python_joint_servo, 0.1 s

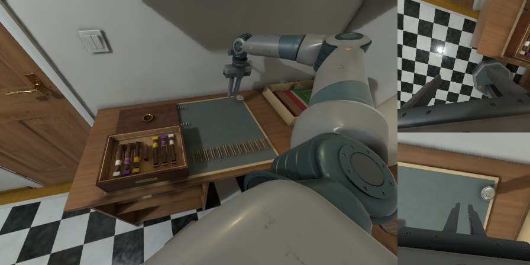R joints 104 73 -114 85 -85 80 -145, 554 -613 933, -1 1 -100, -42 -91 0, 22. L joints -26 128 27 119 118 -71 42, 483 374 1103, 0 0 -100, 0 -100 0, 128. Torso joints 710. Base. Head -37 50. Camera 116 -47 1430, 51 -38 -77, -60 -80 0
right.servo_j([1.814, 1.281, -1.985, 1.480, -1.476, 1.401, -2.533])
right.gripper.move(0.022)
left.servo_j([-0.462, 2.232, 0.476, 2.074, 2.063, -1.234, 0.728])
left.gripper.move(0.128)
torso.move(0.710)
base.move(0.000, 0.000, 0.000)
head.move(-0.641, 0.880)

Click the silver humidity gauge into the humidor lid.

right.servo_j([1.770, 1.267, -1.984, 1.245, -1.444, 1.380, -2.755])
left.servo_j([-0.462, 2.233, 0.476, 2.073, 2.063, -1.234, 0.727])
head.move(-0.639, 0.880)
